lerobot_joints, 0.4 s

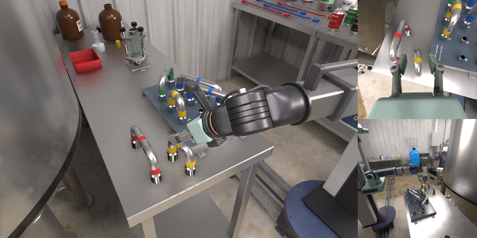R joints 7 95 72 70 -44 -77 -109, 689 -232 134, 19 -71 -68, -97 -26 0, 52. Torso joints 550. Base. Camera 909 164 556, -36 -68 -64, -87 48 -2
{"j1.pos": 6.8, "j2.pos": 94.6, "j3.pos": 72.3, "j4.pos": 69.5, "j5.pos": -44.1, "j6.pos": -77.4, "j7.pos": -108.8, "grip.pos": 54, "t1.pos": 550.0, "forward.pos": 0.0, "left.pos": 0.0, "turn_left.pos": 0.0}

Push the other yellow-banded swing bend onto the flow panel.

{"j1.pos": 6.8, "j2.pos": 93.2, "j3.pos": 72.6, "j4.pos": 69.8, "j5.pos": -44.3, "j6.pos": -76.7, "j7.pos": -107.4, "grip.pos": 54, "t1.pos": 549.9, "forward.pos": 0.0, "left.pos": 0.2, "turn_left.pos": 0.0}
